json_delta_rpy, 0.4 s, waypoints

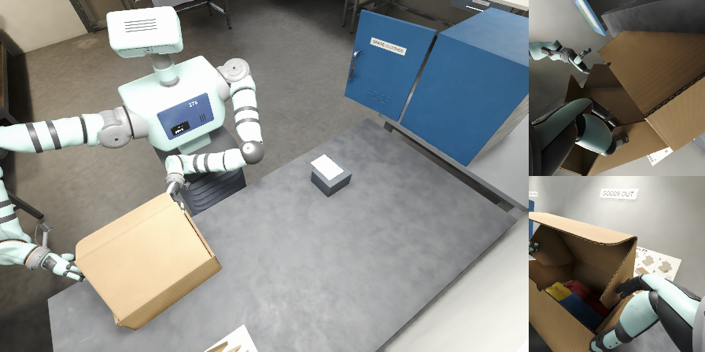R 336 -486 160, 9 57 -82, 94 22 26, 75, tips 13 -4 104, 18 83 105, 3 83 105. L 340 -187 172, 98 14 -14, -16 98 -11, 0, tips 14 -33 103, 18 -43 105, 4 -44 104. Base. Camera 884 -138 925, -54 28 -79, 54 84 -7

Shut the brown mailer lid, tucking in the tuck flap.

{"right": {"position": {"x": -11.3, "y": -22.2, "z": 34.6}, "rotation": {"roll": 1.1, "pitch": -4.2, "yaw": 2.9}, "grip": 0.70, "thumb": {"thumb_x": 0.5, "thumb_y": 16.6, "thumb_z": 1.1}, "index": {"index_x": -0.4, "index_y": -11.5, "index_z": 1.1}, "middle": {"middle_x": 0.0, "middle_y": -5.1, "middle_z": 0.0}}, "left": {"position": {"x": 1.7, "y": 0.0, "z": -0.8}, "rotation": {"roll": 0.1, "pitch": 0.2, "yaw": 0.2}, "thumb": {"thumb_x": 3.5, "thumb_y": -22.9, "thumb_z": -11.9}, "index": {"index_x": -3.0, "index_y": 17.9, "index_z": -10.0}, "middle": {"middle_x": 0.2, "middle_y": 4.2, "middle_z": -2.0}}, "base": {"forward": 0.0, "left": -0.2, "turn_left": 0.0}}
